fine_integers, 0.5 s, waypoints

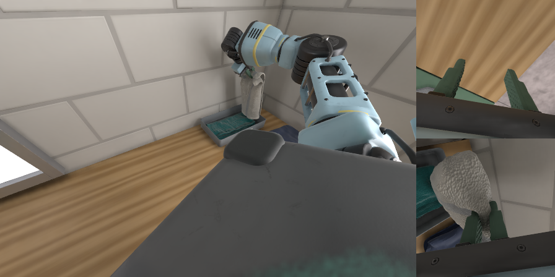R 428 -758 1113, -23 -66 -71, -23 -67 70, 12. L 359 365 965, -1 1 -100, -100 0 1, 60. Base. Head -50 45. Camera 133 -62 1379, 45 -54 -71, -77 -64 0
42822,-75759,111328,23335,-3928,-1640,1173,35868,36491,96547,22191,-22235,-117,6012,0,0,0,-8718,7868

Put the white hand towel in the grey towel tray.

42792,-75683,109223,23004,-3990,-1623,605,35875,36500,96541,22189,-22234,-116,6012,1,1,0,-8715,7868
